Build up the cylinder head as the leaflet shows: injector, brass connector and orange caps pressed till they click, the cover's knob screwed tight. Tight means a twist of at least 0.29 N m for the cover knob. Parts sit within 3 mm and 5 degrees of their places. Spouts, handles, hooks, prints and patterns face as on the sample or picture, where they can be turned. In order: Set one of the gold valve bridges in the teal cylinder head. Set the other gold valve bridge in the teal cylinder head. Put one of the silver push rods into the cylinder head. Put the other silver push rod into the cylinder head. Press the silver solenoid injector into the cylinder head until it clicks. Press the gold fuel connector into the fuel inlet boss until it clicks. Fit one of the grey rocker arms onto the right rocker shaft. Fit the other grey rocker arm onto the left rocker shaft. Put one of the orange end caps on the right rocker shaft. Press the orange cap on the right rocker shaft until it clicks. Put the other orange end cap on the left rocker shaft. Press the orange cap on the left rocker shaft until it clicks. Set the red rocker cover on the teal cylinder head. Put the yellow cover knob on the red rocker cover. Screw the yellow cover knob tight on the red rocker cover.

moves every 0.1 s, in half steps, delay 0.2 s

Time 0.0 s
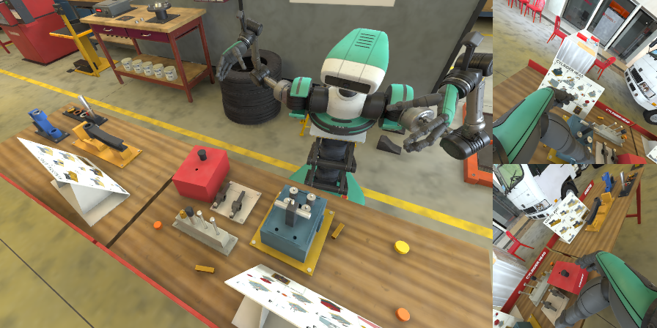C547 R475612486501544410405528513096t515488623i521606624m504606625r487607622l472604602e505660566 L586599369411544508500484599096t515512623i521394624m504394625r487393622l472396602e669649399

hold
R501496503 L501494503
R502484505e506484508 L502482505e493488502
R502470505497500501500e509468516 L502468507e489476507
R502458507e512454521 L502454507497500501500e490464511
R502452507e508446520 L502448507e489458513
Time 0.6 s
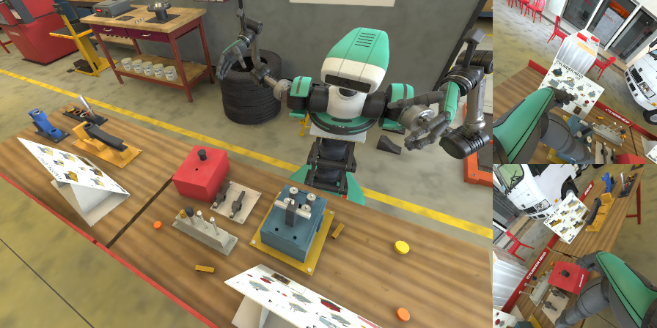C547 R475609486501544410405528513096t515488623i521606624m504606625r487607622l472604602e506656567 L586595370411544508501484599096t515512623i521394624m504394625r487393622l472396602e667647400

R501446504e503438516 L501444503e486452514
R498446499e501438515 L500446500e490450516
R499454497e503444516 L498456499e497456516
R501460498e505450517 L500460500e497458514
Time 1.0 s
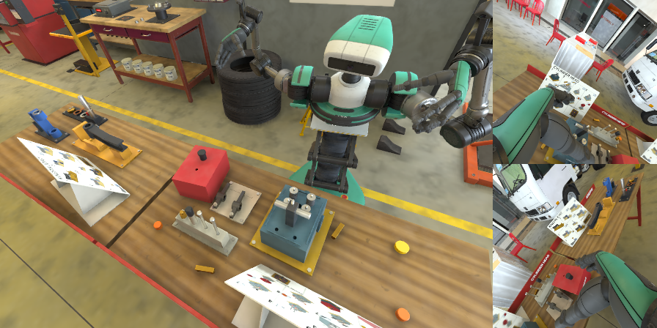C547 R475599488500543410405528513096t515488623i521606624m504606625r487607622l472604602e507647570 L587584371410544507501485599096t515512623i521394624m504394625r487393622l472396602e665639402

R502458501e504450514 L501460498e495460513
R500460500e502452513 L501462498e497462514
R498460499e504452514 L501460498e499460515
R498460499e502450513 L500460500e497458514
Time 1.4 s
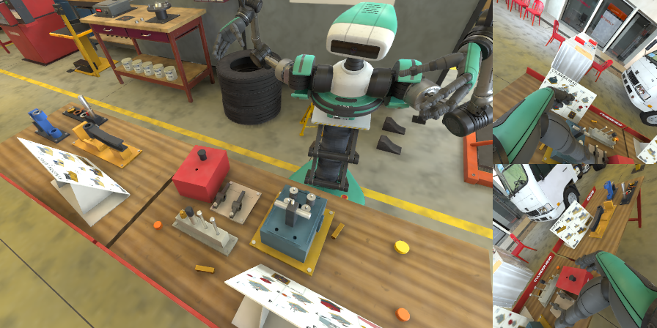C547 R476588488501543410405528513096t515488623i521606624m504606625r487607622l472604602e508633574 L587574371410544507501485599096t515512623i521394624m504394625r487393622l472396602e664627406

R501458498e502448511 L498458499e493458513
R501460498e502450511 L499462497e494460511
R501462498e502452511 L499466496e494462511
R499460497e500450511 L499462497e493460513
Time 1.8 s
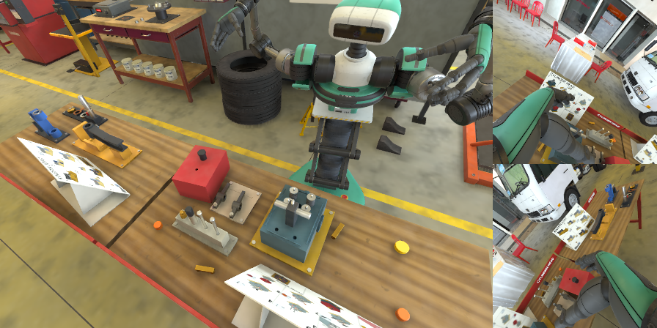C547 R475580487501543410405528513096t515488623i521606624m504606625r487607622l472604602e508622577 L587566370411544507501485599096t515512623i521394624m504394625r487393622l472396602e663618408

R499458497e502446511 L499458497500500500500e492458512
R499462497e504446512 L499464497e492462512
R499470497503500499500e509450516 L499472497e494468511
R499480496e509464512 L499484496e491480507
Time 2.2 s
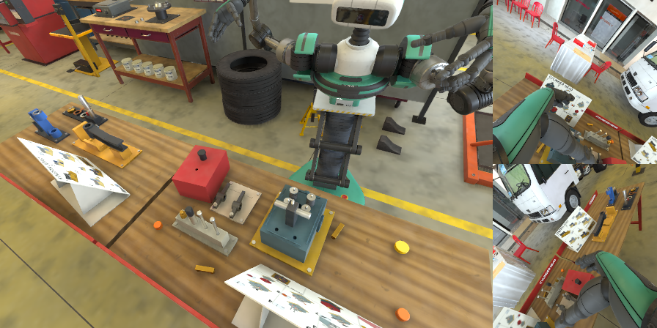C547 R475571487501543410405528513096t515488623i521606624m504606625r487607622l472604602e509611579 L586557370411544507501485599096t515512623i521394624m504394625r487393622l472396602e661610411

Re506482506 L499496496503500499500e490494503
hold
hold
hold
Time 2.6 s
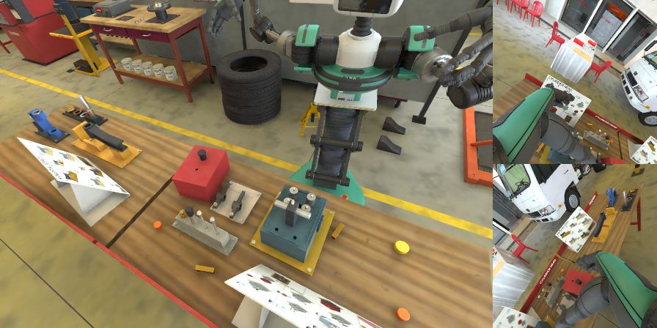C547 R475569486501544410405528513096t515488623i521606624m504606625r487607622l472604602e510606581 L586556369411544508501484599096t515512623i521394624m504394625r487393622l472396602e660608412

hold
hold
B503495501
B508487504
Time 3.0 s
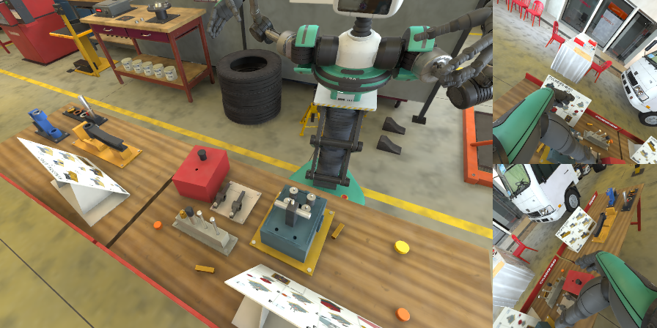C547 R475569486501544410405528513096t515488623i521606624m504606625r487607622l472604602e510606581 L586556369411544508501484599096t515512623i521394624m504394625r487393622l472396602e660608412

B515477507
B520469510
B525461512
B530455514
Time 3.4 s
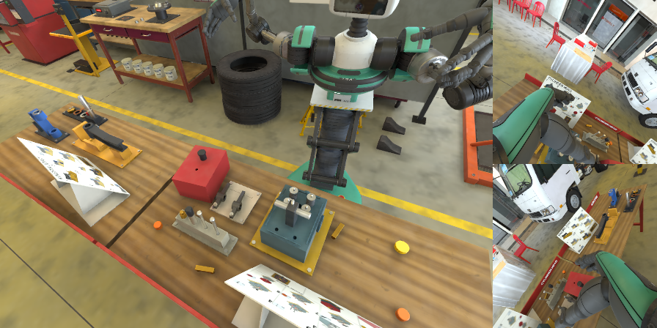C547 R469568483502544410405528512096t515488623i521606624m504606625r487607622l472604602e503606578 L582555367410544506499484599096t515512623i521394624m504394625r487393622l472396602e655608411

B533449515
B536446517
B537444518
B538443518
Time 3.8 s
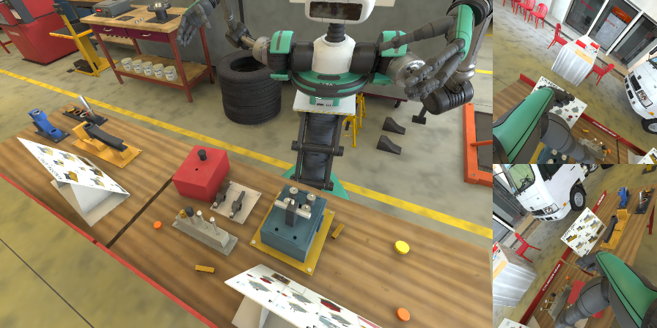C547 R443569469506544411404528507096t515488623i521606624m504606625r487607622l472604602e472606565 L562556359410544502494484598096t515512623i521394624m504394625r487393622l472396602e632608406

B537443517
B535446516
B532451515
B529456514
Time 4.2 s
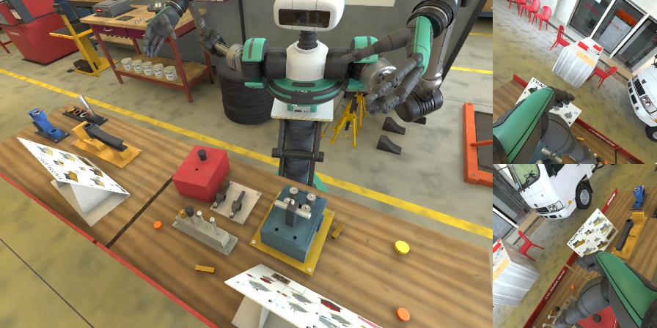C547 R420569455511544411404528503096t515488623i521606624m504606625r487607622l472604602e448606554 L543556350410545498490484598096t515512623i521394624m504394625r487393622l472396602e615608402

B525462512
B519470509
B513479506
B507488504
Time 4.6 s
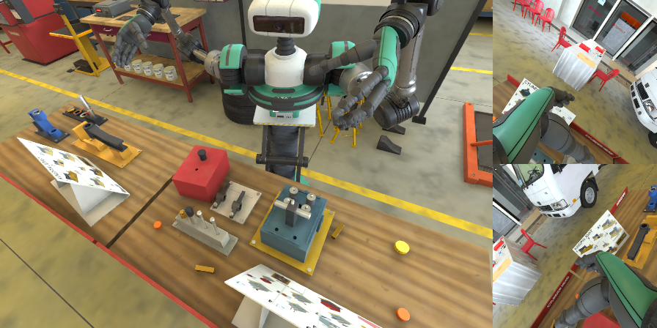C547 R400569441515544412404528499096t515488623i521606624m504606625r487607622l472604602e421606540 L527556342411545494486483598096t515512623i521394624m504394625r487393622l472396602e595607396

hold
hold
hold
hold
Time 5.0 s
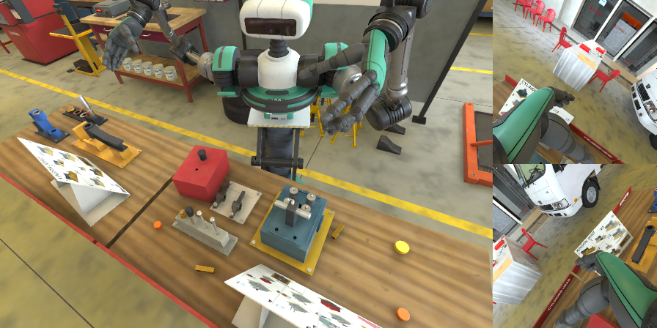C547 R397569439515544412404528498096t515488623i521606624m504606625r487607622l472604602e417606538 L526556341411545494485484598096t515512623i521394624m504394625r487393622l472396602e592607395

hold
hold
hold
hold
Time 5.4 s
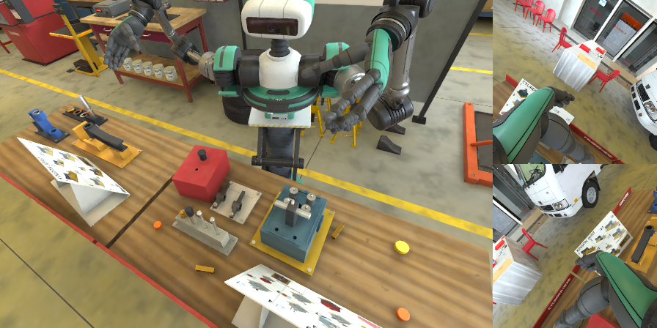C547 R397569439515544412404528498096t515488623i521606624m504606625r487607622l472604602e417606538 L525556341411545494485484597096t515512623i521394624m504394625r487393622l472396602e592608395

hold
hold
hold
Ri499500500m500495500r500499500
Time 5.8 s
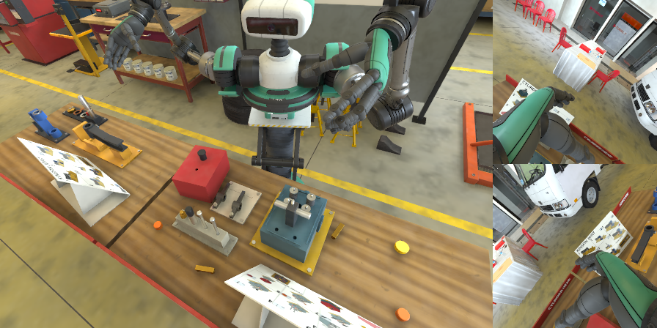C547 R398569439515544412404528498096t515488623i521606624m504606625r487607622l472604602e417606538 L526556341411544494485484598096t515512623i521394624m504394625r487393622l472396602e592607395

Ri497500500m500471496r500482501l500495503
Ri495500500m501446477r501452490l503467506
Ri495500500m502446460r502437461l507440489
Rm502466454r502454449l507441461
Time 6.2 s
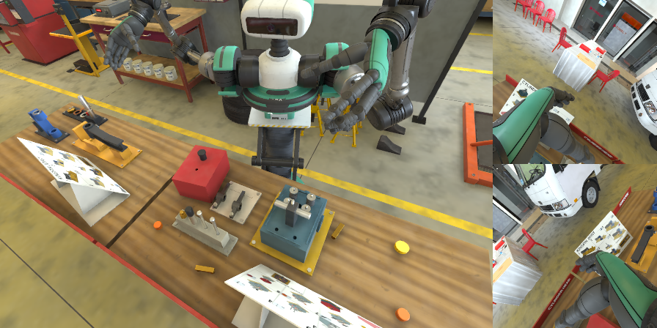C547 R398569439515544412404528498088t515488623i518606624m504577621r488587622l472596607e417606538 L526556341411544494485484598096t515512623i521394624m504394625r487393622l472396602e592607395

Rr502480458l503468454
Rm500499488r501497482l501493467
Rm500500496l501501490
Rr500500495l500500496
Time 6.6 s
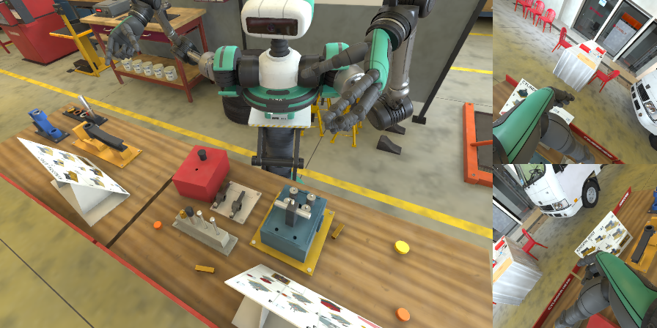C547 R398569439515544412404528498072t515488623i515605624m506544576r490540571l478539564e417606538 L526556341411544494485484598096t515512623i521394624m504394625r487393622l472396602e592607395

Rl500500498
Rr500500498l500500498
Rr500500499
hold
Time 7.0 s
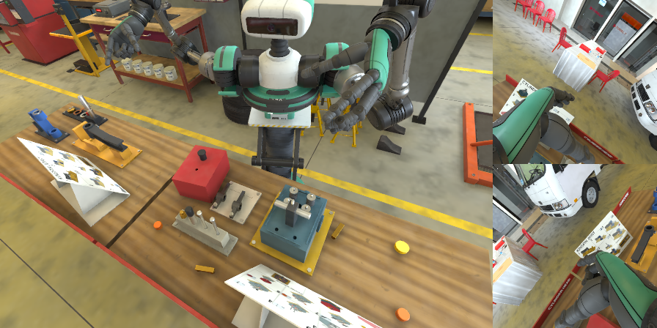C547 R398569439515544412404528498072t515488623i515605624m506544574r490540567l479539560e417606538 L526556341411544494485484598096t515512623i521394624m504394625r487393622l472396602e592607395

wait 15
R503508484503496503500t500501500i500495501
R508518465507492509500t500506502i500488502
R512528443514488515500t500511501i500483501
R516536425519486519500t500515501i500486501
R520542414520482522500t500512500i500488500
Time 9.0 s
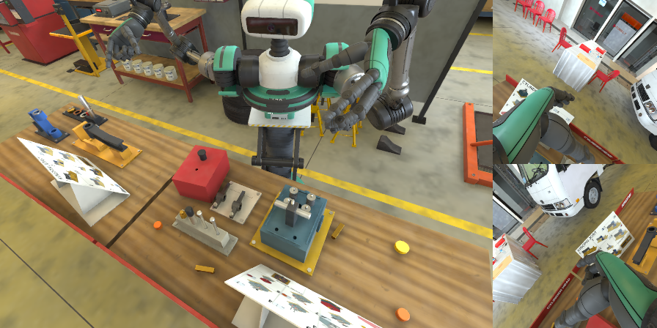C547 R399571435516548414403524495065t515491624i515597625m506544574r490540566l479539560e415604536 L526555341411544494485484598096t515512623i521394624m504394625r487393622l472396602e592607395

R522546408522480523500t500510500i500489500
R523548406522480523500t500511500i500496500
R523548406522480523500t500511500i500495500
R523546406521480524500t500505500i500495500r500500499l500500499
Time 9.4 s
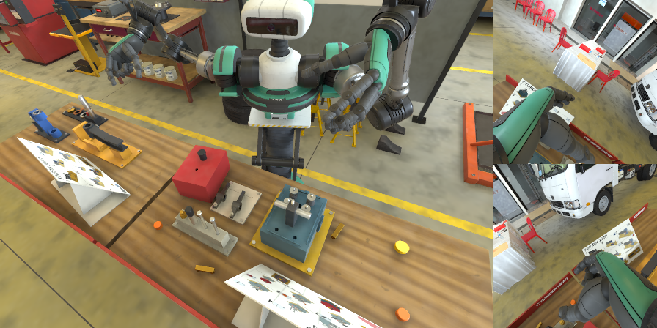C547 R402580419518562423402512486044t515505624i515583626m506544574r490540566l479539560e409600527 L526556341411544494485484597096t515512623i521394624m504394625r487393622l472396602e592607395

R524546407521480524500t501516498i502480497m500500498r500500498l500501498e447534373
R521542416518482521500t500501500i500499500m500499500r500501500l500501500
R515538427515486518500t500501500m500500501e471588354
R515538429516486516500r500500501l500500501e492574368
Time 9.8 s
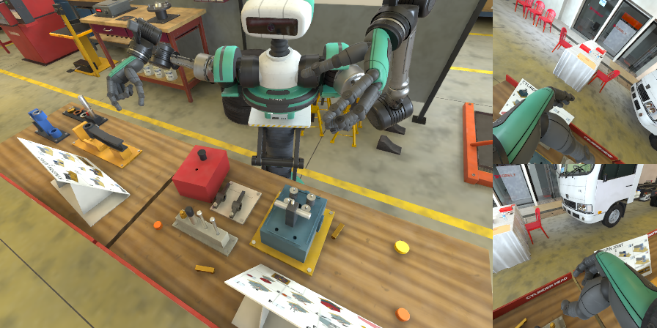C547 R408592398516578439405497470022t516519624i516569625m506544573r490540565l478539559e396605497 L526555341411544494485484597096t515512623i521394624m504394625r487393622l472396602e592607395

R522540419519482519500e507554379
R528546410519480524500t500499500e519538388
R527548406521480524500e525526401
R525550405521480524500e529516411
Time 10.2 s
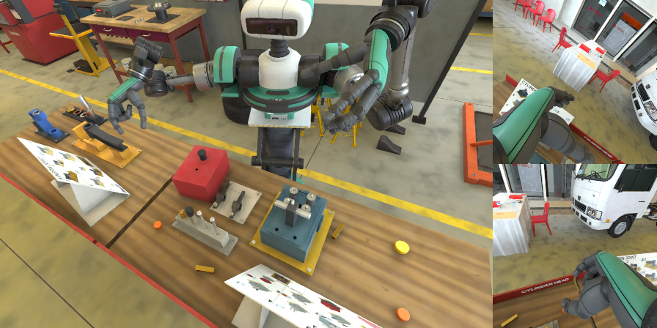C547 R411601382512587451410489458029t515517624i515577626m506544575r490540566l478540560e397618470 L526556341411545494485484597096t515512623i521394624m504394625r487393622l472396602e592607395

R523550406521480524500e534512416
R523550406519480524500e535508425
R524550407519480524500e538502429
R524552409519480524500
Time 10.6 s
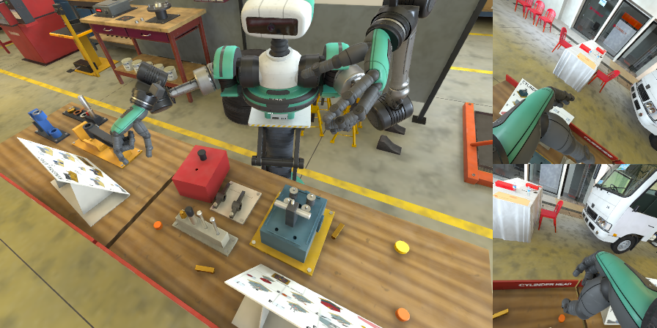C547 R416610364503594466419482445030t515516624i515577626m506544575r490540566l478539560e402621456 L526556341411544494485484597096t515512623i521394624m504394625r487393622l472396602e592607395

R524554413519480524500
R526558416520480522500
R526562420520480522500
R528566427519480524500
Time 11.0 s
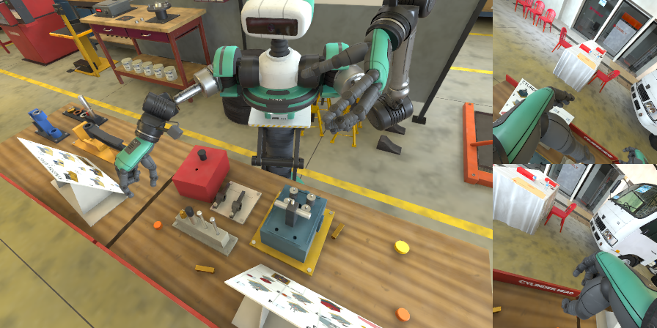C547 R422623343488598482433479429030t515516624i515577626m506544575r490540566l478539560e414621438 L526556341411544494485484597096t515512623i521394624m504394625r487393622l472396602e592607395

R529572436519480524500
R533580444519480524500
R534588453519480524500
R536596464520480522500
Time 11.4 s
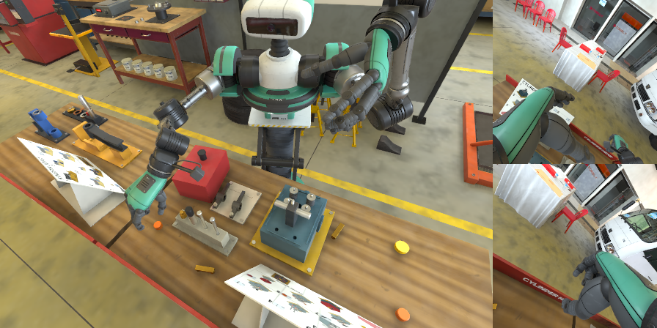C547 R428638329473596495448481417030t515516624i515577626m506544575r490540566l478539560e425622427 L526556341411545494485484597096t515512623i521394624m504394625r487393622l472396602e592607395

R538602477520482522500
R538604488518482521500
R537604496517482519500
R537606503517484517500
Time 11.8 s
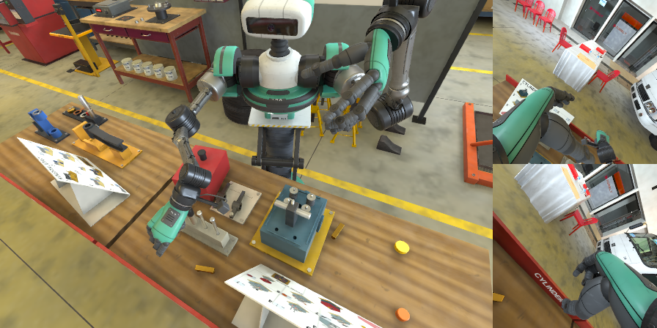C547 R434655322459591504462486409030t515516624i515577626m506544575r490540566l478539560e433626423 L526556341411545494485484597096t515512623i521394624m504394625r487393622l472396602e592607395

R541606504517484519500
R538602505517484519500e543528492
R530596504514486514500
R520584503509492510500
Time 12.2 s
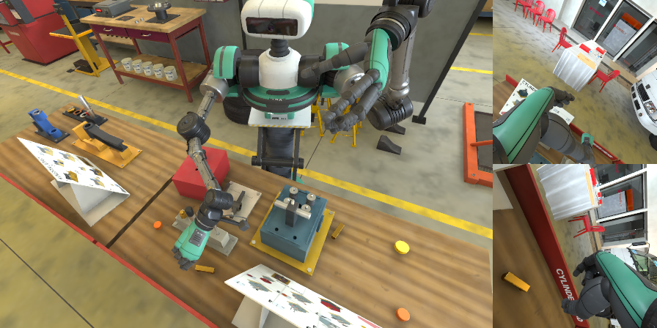C547 R444680323444582510476495403030t515516624i515577626m506544575r490540566l478539560e444635421 L526556341411545494485484597096t515512623i521394624m504394625r487393622l472396602e592607395

R512564502
R504540501500498500500
R500518500
hold
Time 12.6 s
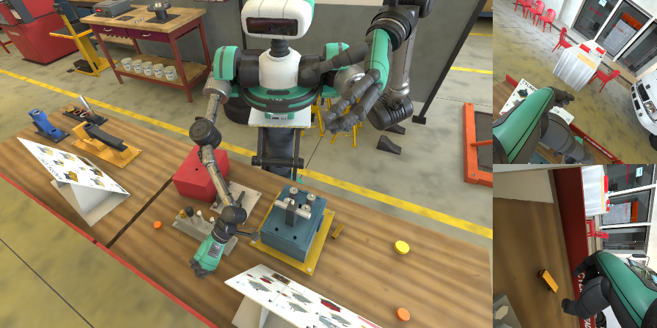C547 R447696323438578512481500402030t515516624i515577626m506544575r490540566l478539560e451640420 L526556341411544494485484597096t515512623i521394624m504394625r487393622l472396602e592607395

hold
hold
hold
R502520501t500504500i500496500
R504542501t500510500i500490500
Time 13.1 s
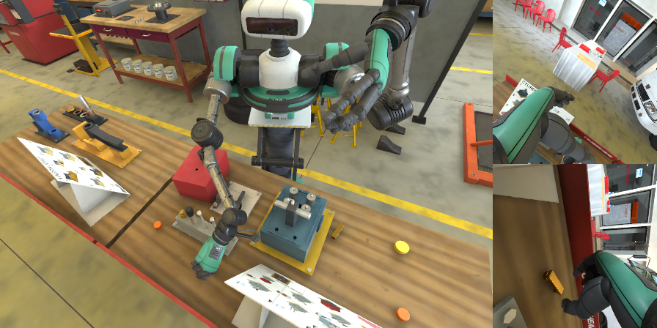C547 R447698323439578511482500402030t515516624i515577626m506544575r490540566l478539560e451640420 L526556341411544494485484598096t515512623i521394624m504394625r487393622l472396602e592607395

R504544501t500512500i500488500
R500530500t500512500i500487500
R499516502t500511500
Rt499504500i500494500
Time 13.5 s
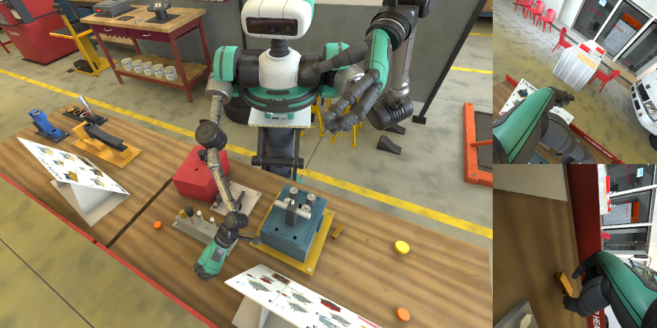C547 R448704323439578511482500402018t515524625i515569626m506544575r490540566l478539560e455642420 L526556341411544494485484597096t515512623i521394624m504394625r487393622l472396602e592607395

Rt499503500i500496500
Rt500502499i501495499m500500499
Rt501508497i502490497m500500497r500500498l501500498
Rt501514495i502486495r500500497
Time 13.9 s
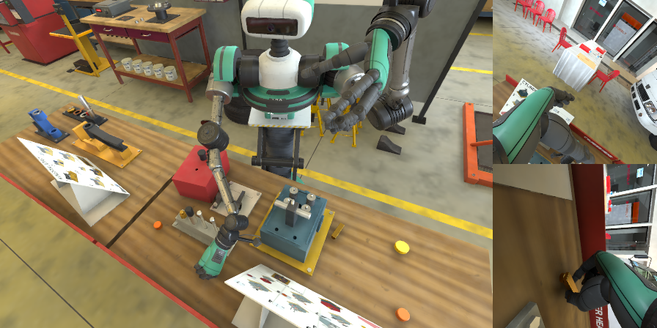C547 R448706323439578511482500402006t515531625i515561626m506544575r490540566l478539560e456643420 L526556341411544494485484598096t515512623i521394624m504394625r487393622l472396602e592607395

Rt502514495m500500497l501500497
Rt502515495i502486495m500500497r500500497
R500496500m500500497r500500497l501500498
R502482501t501514496m500500497r500500497l501500498
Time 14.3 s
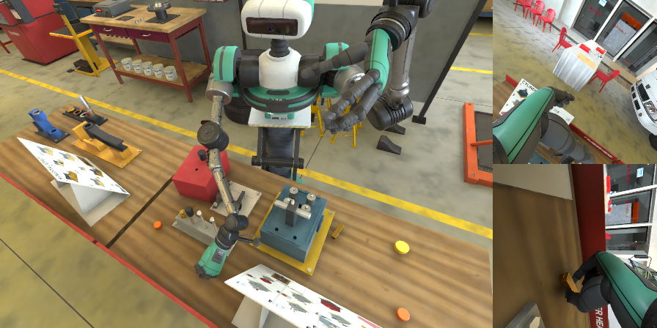C547 R447707323439578511482500402004t515532624i516559625m506544571r490540564l479540557e456643420 L526556341411544494485484597096t515512623i521394624m504394625r487393622l472396602e592607395

R504462501m500500497r500500497l500500498
R514440509501496498500
R527426520501492498500m500500497r500501497l500500498e440480508
R540418531503488497500
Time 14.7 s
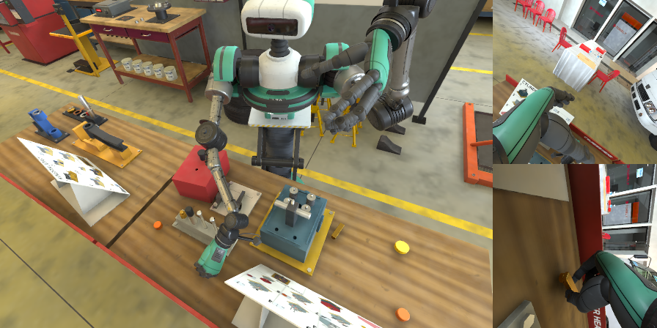C547 R448701323439578511482500402004t516532624i516559625m506544568r490540560l479540555e451641421 L526556341411544494485484597096t515512623i521394624m504394625r487393622l472396602e592607395

R551414537505484498500m500500497r500501498l500501498
R556412541506480496500
R556412541504480495500m500500497r499501499l500501499
R557414542504480495500
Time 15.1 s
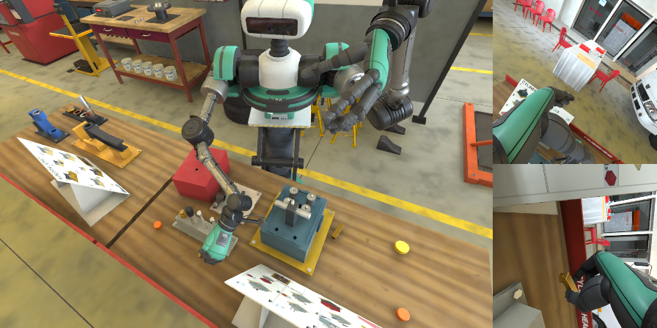C547 R457684330439579506493501400004t516532624i516559625m506544565r490541558l479540553e439637423 L526556341411544494485484598096t515512623i521394624m504394625r487393622l472396602e592607395

R561416545506480496500
R564420546505478498500m500501500r500501499l500501499e486472497
R567422545505476498500e491470495
R573428547505474498500
